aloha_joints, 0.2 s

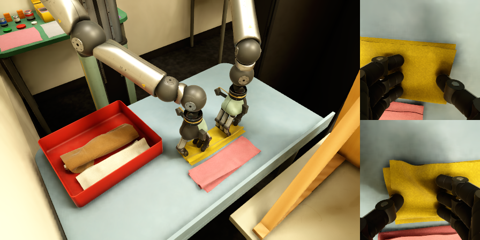R joints 29 -12 -24 45 -12 -75 -52, 560 15 21, 0 2 -100, 0 100 2, 42, tips 0 -30 145, 23 28 147, 0 29 147, -23 29 146. L joints 65 22 -109 56 -52 -3 37, 563 200 21, 0 -4 -100, 0 100 -4, 41, tips 0 30 145, 23 -29 147, 0 -29 147, -23 -29 147. Torso joints 918. Base. Camera 984 -343 714, -58 41 -70, 60 80 -2
[1.129, 0.376, -1.899, 0.969, -0.912, -0.049, 0.638, 0.33, 0.000, 0.030, 0.145, 0.023, -0.029, 0.147, 0.000, -0.029, 0.147, -0.023, -0.029, 0.147, 0.509, -0.207, -0.421, 0.780, -0.201, -1.314, -0.908, 0.33, 0.000, -0.030, 0.145, 0.023, 0.028, 0.147, 0.000, 0.029, 0.147, -0.023, 0.029, 0.146, 0.918, 0.000, 0.000, 0.000]

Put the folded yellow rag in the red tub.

[1.126, 0.372, -1.901, 0.959, -0.908, -0.045, 0.633, 0.33, 0.000, 0.030, 0.145, 0.023, -0.029, 0.147, 0.000, -0.029, 0.146, -0.023, -0.028, 0.147, 0.514, -0.209, -0.420, 0.767, -0.200, -1.307, -0.909, 0.33, 0.000, -0.030, 0.145, 0.023, 0.028, 0.147, 0.000, 0.029, 0.147, -0.023, 0.029, 0.146, 0.918, 0.000, 0.000, 0.000]
